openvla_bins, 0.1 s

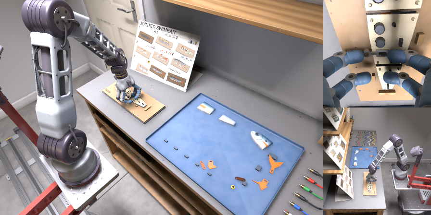R -158 -38 1138, 23 77 60, 71 -55 44, 31, tips 18 -25 131, 18 22 131, -18 16 129, -18 -17 129. Base. Camera 806, -9 -69 -72

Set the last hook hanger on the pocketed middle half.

128 127 127 128 128 128 67 128 128 128 128 128 128 128 129 128 128 127 128 128 128 128
